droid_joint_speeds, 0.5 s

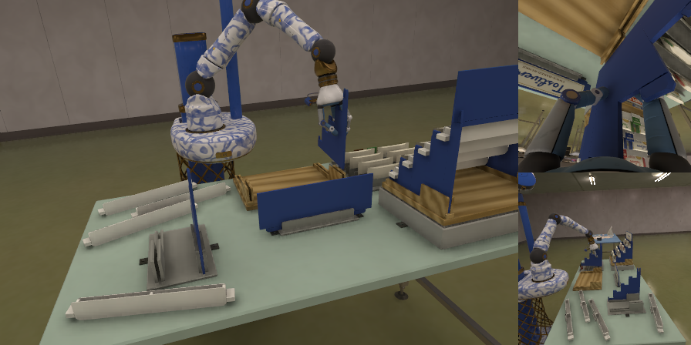R joints -75 38 -39 96 23 43 -61, 457 370 191, 24 6 -97, 1 100 7, 18, tips 0 -1 141, 20 15 148, -20 13 148. Torso joints 522. Base. Camera 1435 -126 492, -91 22 -36, 26 96 -7

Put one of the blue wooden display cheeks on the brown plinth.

[0.02, 0.01, 0.03, 0.01, 0.01, -0.03, -0.02, 0.98, 0.000, 0.000, 0.000, 0.000, 0.000, 0.000, 0.000, 0.000, 0.000, 0.000, 0.000, 0.000, 0.000]
